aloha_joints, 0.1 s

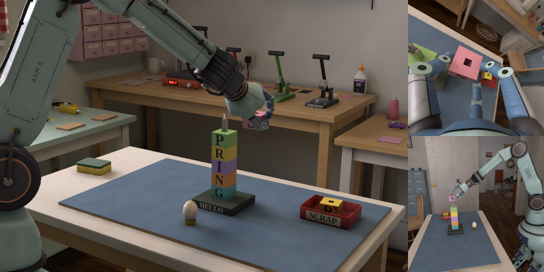R joints 33 11 111 92 25 -16, 557 -246 264, 81 -7 -58, -9 -100 0, 36, tips 0 -51 147, 11 8 147, -10 8 147. Torso joints 266. Base. Camera -663 -801 586, 83 49 -27, 51 -86 1
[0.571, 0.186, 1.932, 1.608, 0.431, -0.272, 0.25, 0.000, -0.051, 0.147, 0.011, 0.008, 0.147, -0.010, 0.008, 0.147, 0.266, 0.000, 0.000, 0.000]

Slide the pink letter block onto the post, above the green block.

[0.486, 0.091, 1.966, 1.501, 0.353, -0.106, 0.15, 0.000, -0.040, 0.146, 0.008, 0.001, 0.144, -0.008, 0.002, 0.145, 0.266, 0.000, 0.000, 0.000]
